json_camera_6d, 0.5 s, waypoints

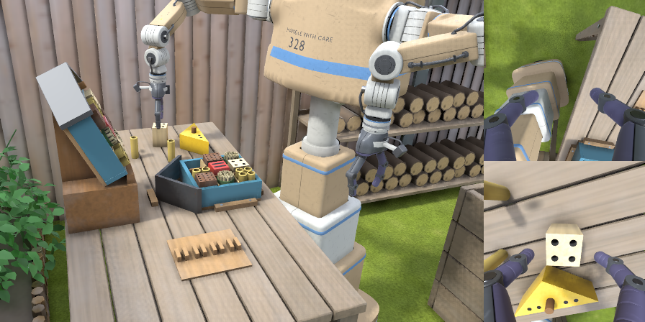R -304 -152 1693, -4 90 44, -6 -44 90, 80, tips 0 -48 146, 0 48 146. L 296 60 1103, -4 90 44, -80 24 -55, 68, tips 0 42 146, 0 -42 146. Base. Camera 715, 4 -90 -44
{"right": {"position": [-0.304, -0.152, 1.693], "rotation": [-0.997, -0.007, -0.075, -0.064, -0.441, 0.895], "gripper": 0.080, "thumb": [0.000, -0.048, 0.146], "index": [0.000, 0.048, 0.146]}, "left": {"position": [0.296, 0.060, 1.103], "rotation": [0.600, 0.377, -0.705, -0.799, 0.236, -0.554], "gripper": 0.068, "thumb": [0.000, 0.042, 0.146], "index": [0.000, -0.042, 0.146]}, "base": [0.000, 0.000, 0.000]}

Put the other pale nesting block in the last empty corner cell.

{"right": {"position": [-0.303, -0.142, 1.697], "rotation": [-0.997, -0.007, -0.075, -0.064, -0.441, 0.895], "gripper": 0.062, "thumb": [0.000, -0.035, 0.146], "index": [0.000, 0.036, 0.146]}, "left": {"position": [0.296, 0.061, 1.103], "rotation": [0.600, 0.378, -0.705, -0.799, 0.236, -0.554], "gripper": 0.068, "thumb": [0.000, 0.043, 0.146], "index": [0.000, -0.042, 0.146]}, "base": [0.000, 0.000, 0.000]}
